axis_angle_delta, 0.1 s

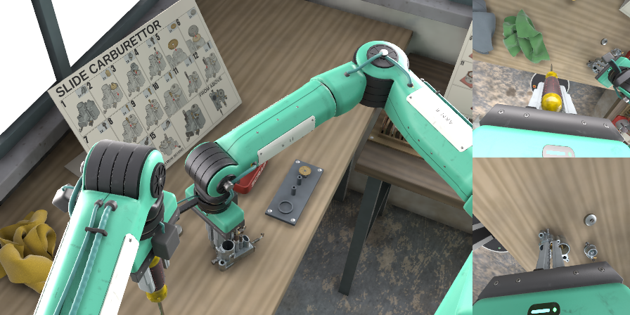R 560 -38 81, 1 -1 -100, 99 -15 1, 6. L 483 181 333, -5 -1 -100, 24 -97 0, 31. Base. Camera 139 433 1053, 40 -51 -76, -79 -61 -1

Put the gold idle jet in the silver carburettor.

right position: 0.0 -0.2 -0.3; rotation: -0.02 0.04 -1.00 0.7; gripper: 0.0
left position: 0.0 0.0 0.0; gripper: 0.0
base: 0.0 0.0 0.0
